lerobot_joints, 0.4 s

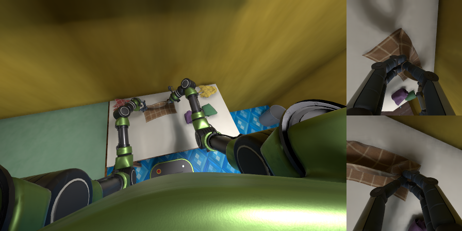R joints -2 17 83 46 -99 61, 613 -95 82, 35 21 -91, 52 -86 0, 0, tips 0 -2 144, 12 5 147, -12 -1 146. L joints 0 0 102 44 -49 142, 585 112 97, 30 -36 -88, 81 -39 44, 0, tips 0 2 144, 12 -4 147, -12 -4 147. Torso joints 647. Base. Head -11 63. Camera 96 -12 853, 44 -9 -89, -19 -98 0
{"right_j1.pos": -2.2, "right_j2.pos": 17.1, "right_j3.pos": 83.4, "right_j4.pos": 46.4, "right_j5.pos": -99.4, "right_j6.pos": 60.6, "right_grip.pos": 0, "right_thumb_x.pos": 0.0, "right_thumb_y.pos": -2.1, "right_thumb_z.pos": 144.3, "right_index_x.pos": 11.5, "right_index_y.pos": 4.8, "right_index_z.pos": 147.1, "right_middle_x.pos": -11.5, "right_middle_y.pos": -0.9, "right_middle_z.pos": 146.1, "left_j1.pos": -0.2, "left_j2.pos": -0.4, "left_j3.pos": 101.9, "left_j4.pos": 44.1, "left_j5.pos": -48.5, "left_j6.pos": 142.5, "left_grip.pos": 0, "left_thumb_x.pos": 0.0, "left_thumb_y.pos": 2.2, "left_thumb_z.pos": 144.2, "left_index_x.pos": 11.5, "left_index_y.pos": -3.5, "left_index_z.pos": 147.4, "left_middle_x.pos": -11.5, "left_middle_y.pos": -4.1, "left_middle_z.pos": 147.3, "t1.pos": 647.4, "forward.pos": 0.0, "left.pos": 0.0, "turn_left.pos": 0.0, "pan.pos": -11.0, "tilt.pos": 62.9}

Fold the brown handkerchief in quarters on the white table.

{"right_j1.pos": -1.9, "right_j2.pos": 13.0, "right_j3.pos": 85.1, "right_j4.pos": 46.5, "right_j5.pos": -98.3, "right_j6.pos": 57.6, "right_grip.pos": 0, "right_thumb_x.pos": 0.0, "right_thumb_y.pos": 20.3, "right_thumb_z.pos": 130.2, "right_index_x.pos": 11.5, "right_index_y.pos": -15.7, "right_index_z.pos": 135.7, "right_middle_x.pos": -11.5, "right_middle_y.pos": -18.9, "right_middle_z.pos": 135.8, "left_j1.pos": -1.3, "left_j2.pos": -8.6, "left_j3.pos": 103.6, "left_j4.pos": 50.5, "left_j5.pos": -39.3, "left_j6.pos": 134.2, "left_grip.pos": 0, "left_thumb_x.pos": 0.0, "left_thumb_y.pos": -20.6, "left_thumb_z.pos": 130.0, "left_index_x.pos": 11.5, "left_index_y.pos": 16.6, "left_index_z.pos": 135.9, "left_middle_x.pos": -11.5, "left_middle_y.pos": 17.1, "left_middle_z.pos": 135.5, "t1.pos": 647.4, "forward.pos": 0.0, "left.pos": 0.0, "turn_left.pos": 0.0, "pan.pos": -11.1, "tilt.pos": 62.9}
